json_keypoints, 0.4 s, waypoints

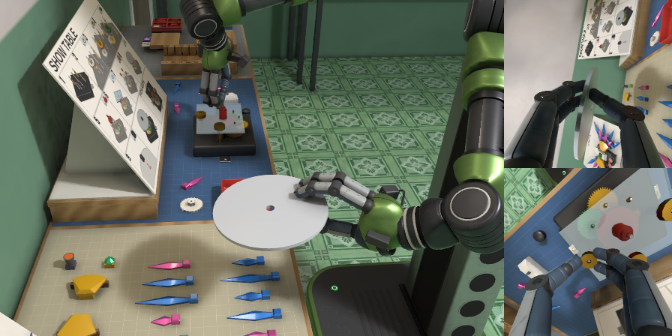R 497 -187 79, 0 0 -100, 50 87 0, 15, tips 0 -17 145, 12 15 146, -12 15 146. L 384 335 177, 88 -45 17, 15 -8 -98, 0, tips 0 8 143, 12 -8 146, -12 -7 146. Base. Camera 528 928 625, -9 -83 -56, -100 9 2
{"right": {"points": [496.7, -187.6, 198.6, 487.9, -202.1, 78.5, 505.3, -172.1, 78.6], "thumb": [0.0, -16.7, 145.0], "index": [11.5, 15.4, 146.3], "middle": [-11.5, 14.8, 146.2]}, "left": {"points": [279.0, 389.6, 156.1, 385.6, 334.6, 167.0, 382.5, 336.2, 186.7], "thumb": [0.0, 8.1, 143.5], "index": [11.5, -7.7, 146.0], "middle": [-11.5, -6.8, 145.8]}, "base": [0.0, 0.0, 0.000]}

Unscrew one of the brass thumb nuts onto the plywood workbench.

{"right": {"points": [496.5, -187.2, 198.6, 501.4, -195.9, 78.6, 491.8, -178.4, 78.6], "thumb": [0.0, 5.6, 133.5], "index": [11.5, -2.2, 138.6], "middle": [-11.5, -2.6, 138.6]}, "left": {"points": [278.7, 389.4, 157.2, 385.3, 334.3, 167.8, 382.3, 335.9, 187.5], "thumb": [0.0, -17.0, 128.5], "index": [11.5, 19.2, 130.0], "middle": [-11.5, 17.1, 132.8]}, "base": [0.2, -0.1, 0.000]}
